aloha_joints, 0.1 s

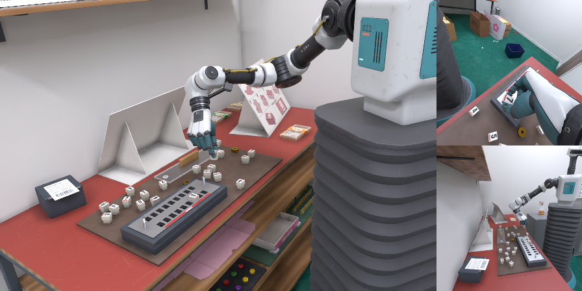R joints 0 55 107 90 -81 -38, 358 -334 156, -22 14 -97, 54 84 0, 6, tips 15 32 124, 15 61 125, 7 45 63, -10 42 56, -22 42 51. Torso joints 444. Base. Camera 656 676 637, -27 -88 -40, -94 33 -7
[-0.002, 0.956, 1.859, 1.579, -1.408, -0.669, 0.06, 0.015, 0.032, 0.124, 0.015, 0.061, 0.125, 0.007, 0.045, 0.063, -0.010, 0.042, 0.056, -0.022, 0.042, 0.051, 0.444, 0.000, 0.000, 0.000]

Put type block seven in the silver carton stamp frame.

[0.034, 0.752, 1.868, 1.293, -1.355, -0.436, 0.00, 0.017, 0.046, 0.120, 0.018, 0.048, 0.121, 0.007, 0.045, 0.063, -0.010, 0.042, 0.056, -0.022, 0.042, 0.051, 0.444, 0.000, 0.000, 0.000]
